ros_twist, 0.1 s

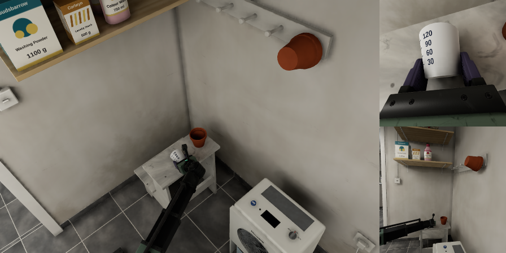R 484 -619 527, 84 -8 -53, -10 -100 0, 59. Base. Camera -378 -124 1878, 56 -37 -74, -63 -77 -9

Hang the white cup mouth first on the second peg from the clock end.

twist: {linear: {x: 0.000, y: 0.000, z: 0.055}, angular: {x: 0.00, y: 0.00, z: 0.00}}
gripper: {position: 0.049}
cmd_vel: {linear: {x: 0.000, y: 0.000}, angular: {z: 0.00}}
